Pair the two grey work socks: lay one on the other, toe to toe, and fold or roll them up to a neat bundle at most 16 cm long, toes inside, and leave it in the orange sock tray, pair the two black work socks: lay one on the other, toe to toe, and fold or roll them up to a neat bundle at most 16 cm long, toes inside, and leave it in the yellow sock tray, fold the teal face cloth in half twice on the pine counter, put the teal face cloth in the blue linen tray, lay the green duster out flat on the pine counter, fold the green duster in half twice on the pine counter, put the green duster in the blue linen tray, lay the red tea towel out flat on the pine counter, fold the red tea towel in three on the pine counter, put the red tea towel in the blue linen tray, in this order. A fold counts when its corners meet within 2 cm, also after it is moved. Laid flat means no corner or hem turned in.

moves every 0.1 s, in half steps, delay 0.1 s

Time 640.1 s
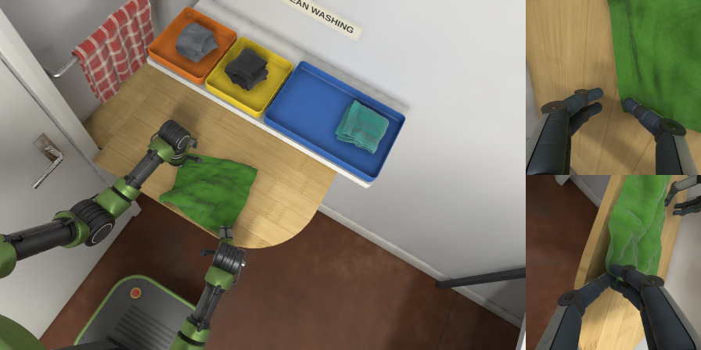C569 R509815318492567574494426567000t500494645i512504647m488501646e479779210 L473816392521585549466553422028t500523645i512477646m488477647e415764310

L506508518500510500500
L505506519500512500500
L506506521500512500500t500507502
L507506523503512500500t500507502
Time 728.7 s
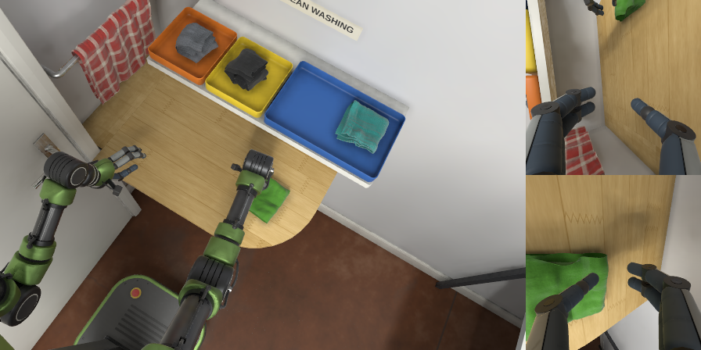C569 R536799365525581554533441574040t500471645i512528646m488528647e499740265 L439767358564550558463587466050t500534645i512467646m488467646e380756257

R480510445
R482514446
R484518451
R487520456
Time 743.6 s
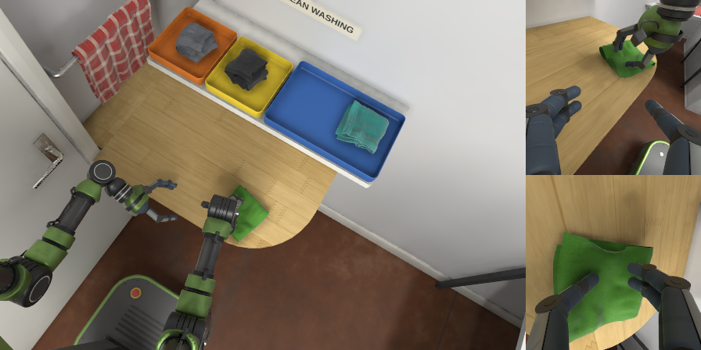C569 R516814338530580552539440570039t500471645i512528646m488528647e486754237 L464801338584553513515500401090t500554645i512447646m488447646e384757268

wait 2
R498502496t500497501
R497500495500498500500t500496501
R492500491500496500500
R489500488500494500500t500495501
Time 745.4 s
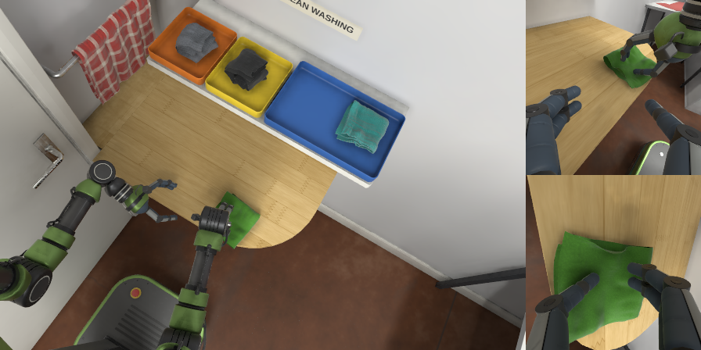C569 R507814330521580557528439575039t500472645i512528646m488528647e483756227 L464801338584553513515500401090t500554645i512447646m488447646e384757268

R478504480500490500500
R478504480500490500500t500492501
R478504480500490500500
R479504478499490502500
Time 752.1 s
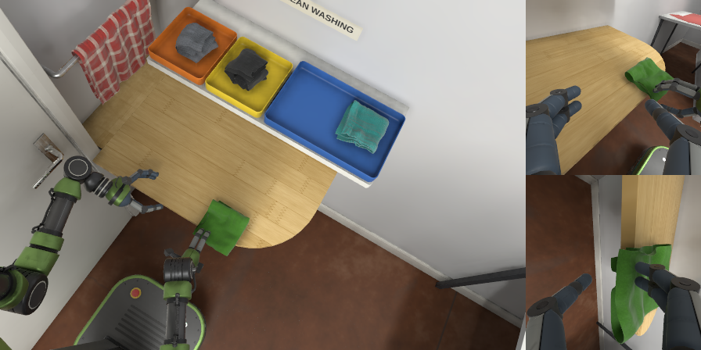C569 R490825311529562573522421558060t500461645i512538646m488538647e482755197 L452792343583550524527500404090t500554645i512447646m488447646e383756263

R512500507
R512500504
R510500503
hold
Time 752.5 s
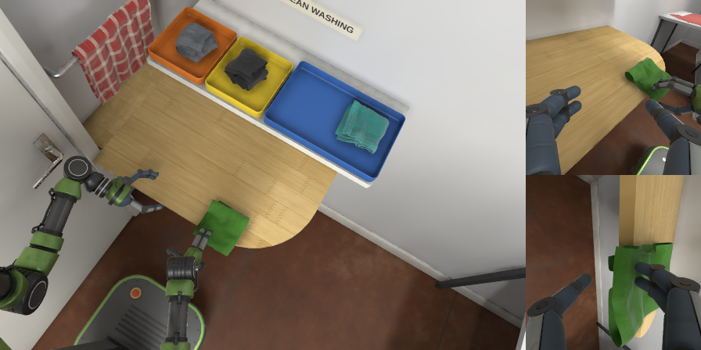C569 R492825312529562573522421558060t500461645i512538646m488538647e481755198 L452792343583550524527500404090t500554645i512447646m488447646e383756263

hold
hold
R501498498
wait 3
R498494499503500500500t500498500i500502500m500502500 L501500496500502500500
R498490499505500497500t500496500i500504500m500504500 L502500491
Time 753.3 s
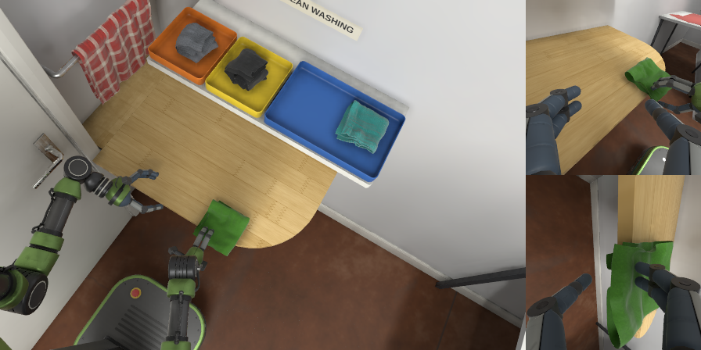C569 R492825312529562573522421558060t500461645i512538646m488538647e481755198 L452792343583550524527500404090t500554645i512447646m488447646e383756263

R498486496508500496500 L507502485499504502500
R498484496511500496500t500496500i500504500m500504500 L508504481499506502500
R498484496511500496500m500503500 L512506476500508503500
R498484499511500496500t500496500i500504500m500504500 L513508472500510503500
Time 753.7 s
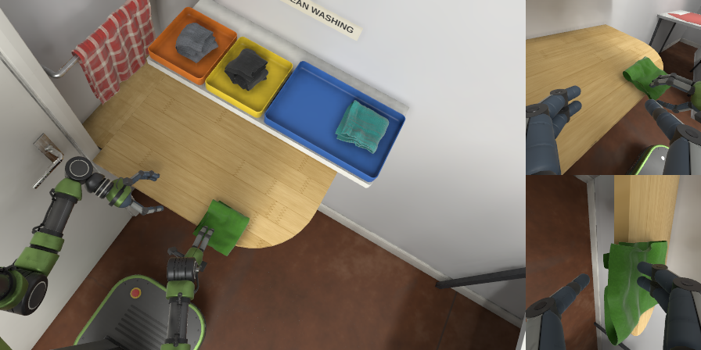C569 R492823312530558576521419554068t500457645i512542646m488542647e481755195 L453792341584550521525500403090t500554645i512447646m488447646e383756262

R500488503 L514510470500510503500
R504494508t500496500i500504500m500504500 L515510469499510502500
R506498512503500500500i500503500 L514510470499510502500
R507500513t500496500i500504500m500504500 L515510469499510502500
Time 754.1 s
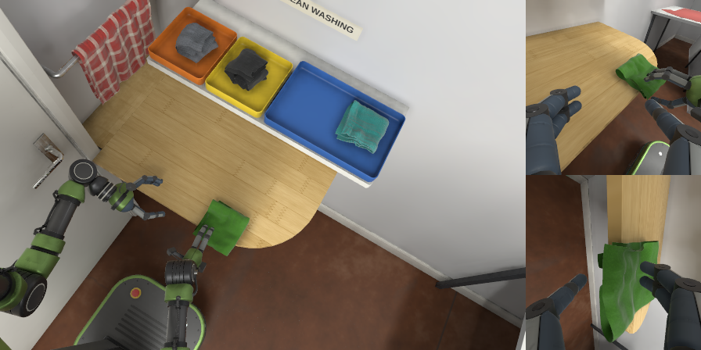C569 R492822313530555578520416551075t500453645i512545646m488545647e481754195 L455794338584551518520500402090t500554645i512447646m488447646e383756262

R506502512 L514510470500510503500
R504500514t500496500i500504500m500504500 L515508469500510503500
R504500514m500504500 L514508470500510500500
R504500514t500496500i500504500m500504500 L513506474500510500500
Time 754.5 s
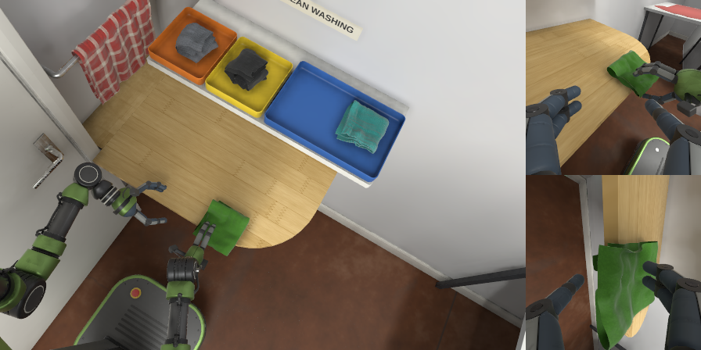C569 R493822315531554578520416551083t500449645i512549647m488549647e481755197 L457796333584553513515500401090t500554645i512447646m488447646e382756261

R504500514501498498500i500504500m500503500 L509506479500508500500
R504500514t500496500i500504500m500504500 L507504485
R506500512i500503500 L503502490
R507500513t500496500i500504500m500504500 L502500494500502500500
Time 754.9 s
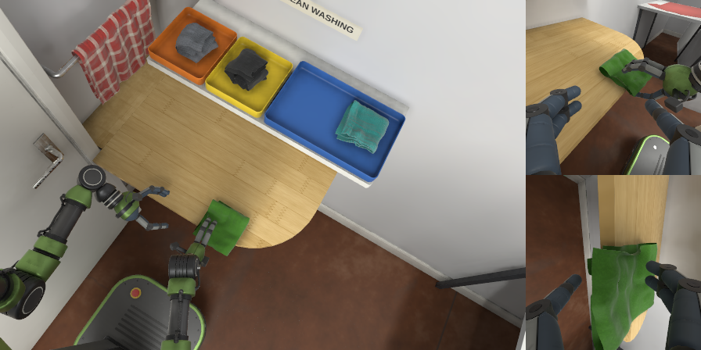C569 R494822318530554579519416551092t500445646i512554647m488554647e481755199 L459797329585553509511500401090t500554645i512447646m488447646e382756261

R506500515499500502500
R507502516496498502500t500496500i500504500m500504500
R508502519493498502500
R509502518493498502500t500497500i500503500m500504500
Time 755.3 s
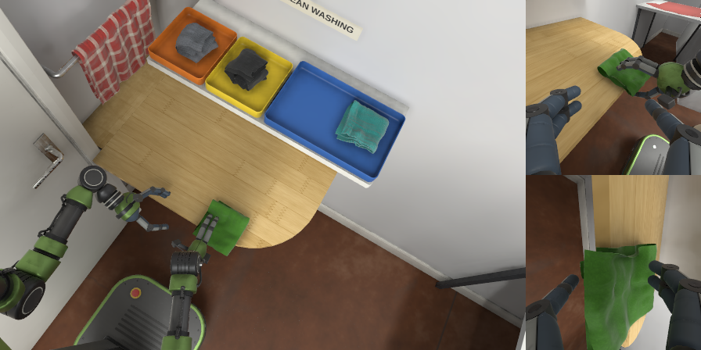C569 R495822320529555578519416551100t500441646i512558647m488558647e480756202 L459797329585553508510500400090t500554645i512447646m488447646e382756261

R509500520493498502500
R509502518493498502500m500501500
R509502515492500504500
R506502512488502506500
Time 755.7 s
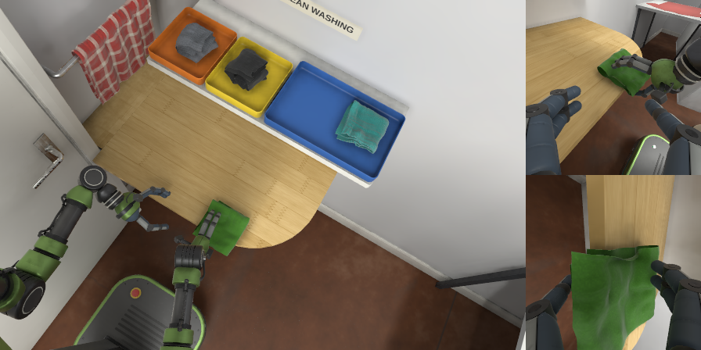C569 R497823323528558577520418554104t500439646i512560647m488561647e480756206 L459797329585553508510500400090t500554645i512447646m488447646e382756261

R506502508485504506500
R505502507485506506500
R503502505486508504500
R503502505489508504500t500499500i500501500m500501500
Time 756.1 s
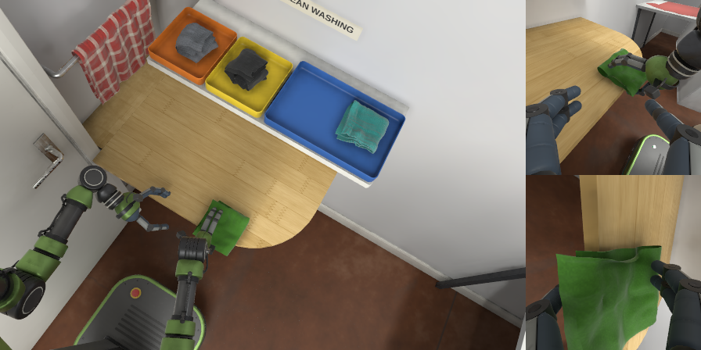C569 R498824325527564572523423560104t500439646i512560647m488560647e480757211 L459797329585553508510500400090t500554645i512447646m488447646e382756261

R503500505489508504500
R505500504491508505500t500498500i500502500m500502500
R506500505491510505500t500499500
R506500505492508504500
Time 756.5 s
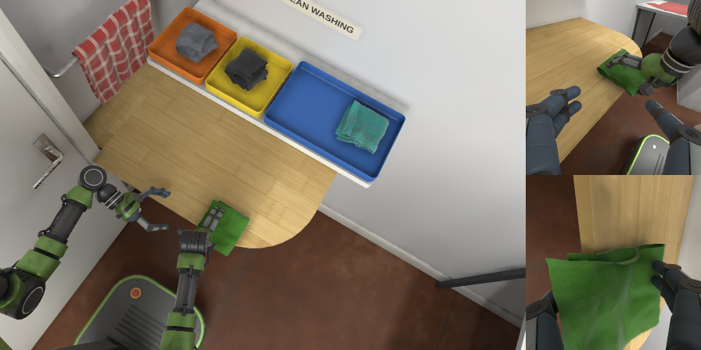C569 R499824326529569566528428563107t500437646i512561647m488562647e481757216 L459797329585553508510500400090t500554645i512447646m488447646e382756261

R503500503493506502500
hold
hold
hold
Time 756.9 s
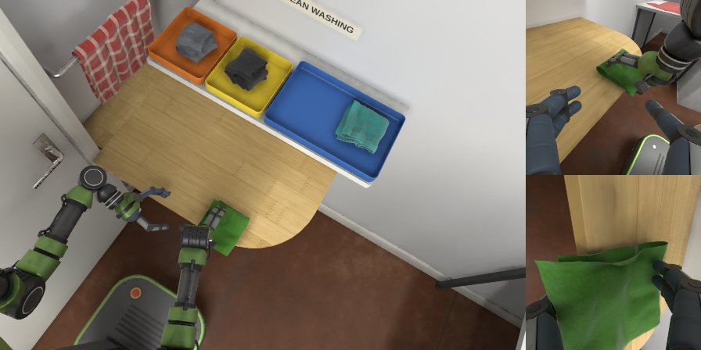C569 R499824326530572563531430565108t500437646i512562647m488562647e481757218 L459797329585553508510500400090t500554645i512447646m488447646e382756261

hold
R501498498499502502500
R506498499499504502500
R507498501496506502500
R508500499497506500500
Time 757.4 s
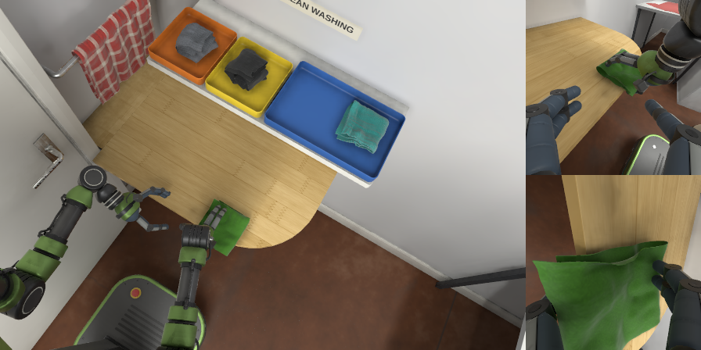C569 R500824326531572562532431565108t500437646i512562647m488562647e481757218 L459797329585553508510500400090t500554645i512447646m488447646e382756261

R508500499497508500500
R508500499499508502500
R508498499
R507498501499504502500
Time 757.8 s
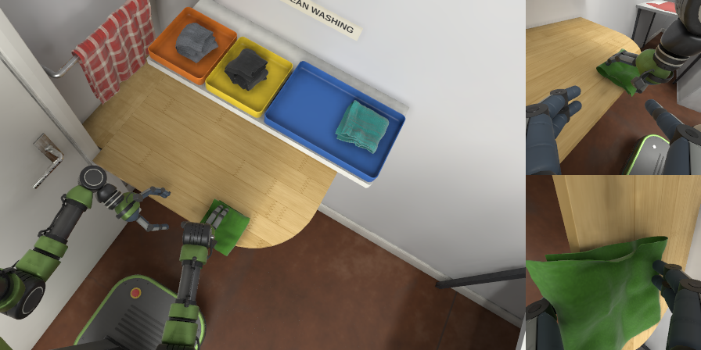C569 R501824326533574559535432565108t500437646i512562647m488562647e481757220 L459797329585553508510500400090t500554645i512447646m488447646e382756261

hold
hold
hold
R500498497
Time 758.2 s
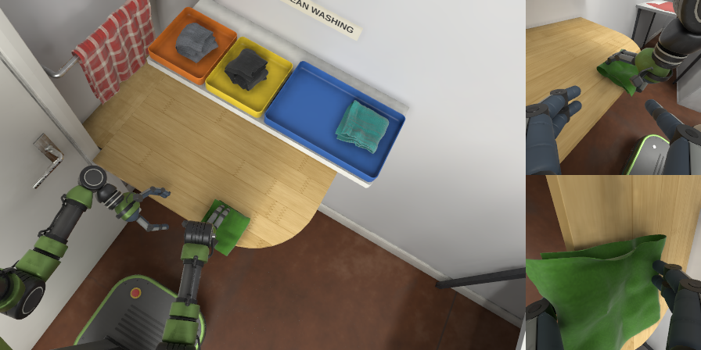C569 R502824327533574559536433565108t500437646i512562647m488562647e481756220 L459797329585553508510500400090t500554645i512447646m488447646e382756261

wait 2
R498498496t500495500i500505500m500505500
R495496496
R494494495
R489492494
R488492493
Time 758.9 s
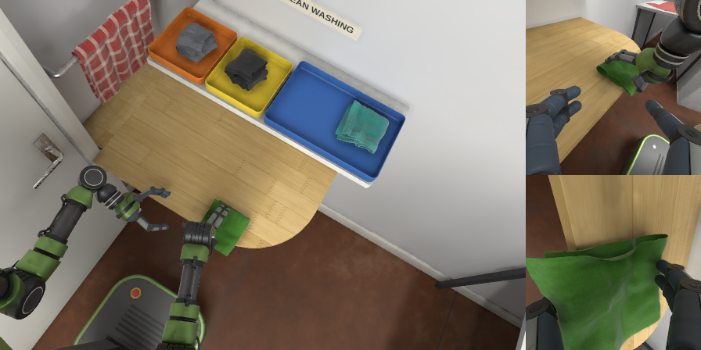C569 R501824326533574559536433565118t500432646i512567647m488567647e481756220 L459797329585553508510500400090t500554645i512447646m488447646e382756261

R485490496
R486492499
R483494502
R482496503
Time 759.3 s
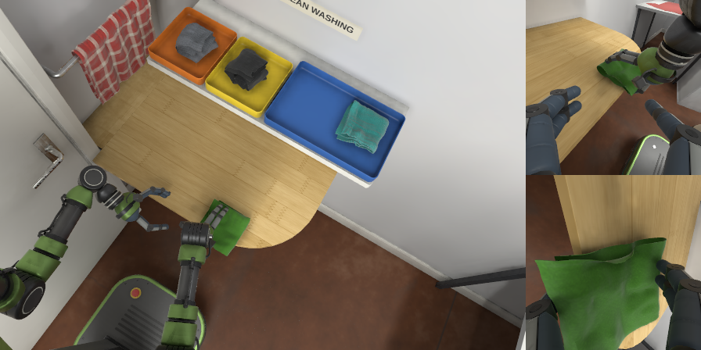C569 R499823326533574559536433565118t500432646i512567647m488567647e481757219 L459797329585553508510500400090t500554645i512447646m488447646e382756261

R482496506
R482496506
R485498506
R489502504
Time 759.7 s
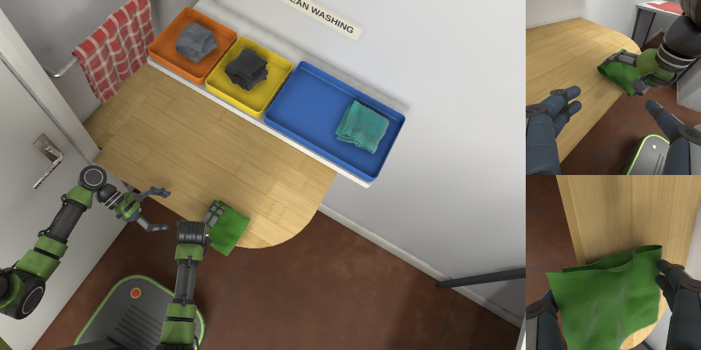C569 R496822327533574559536433565118t500432646i512567647m488567647e481756220 L459797329585553508510500400090t500554645i512447646m488447646e382756261

R495508503
R499514502
R500518500
R503518500
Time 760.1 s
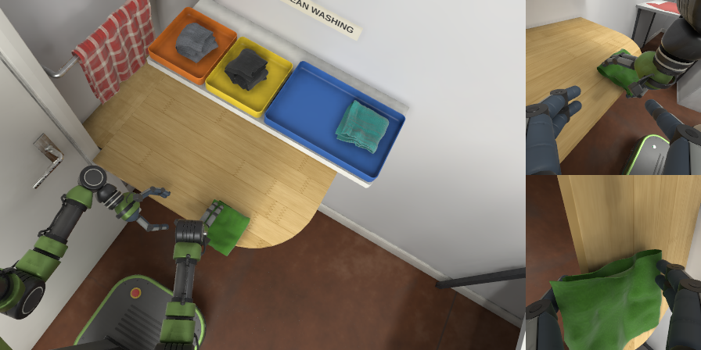C569 R495823327533574559536433565118t500432646i512567647m488567647e481756221 L459797329585553508510500400090t500554645i512447646m488447646e382756261

R506518499
R508514499
R511510496
R514506496
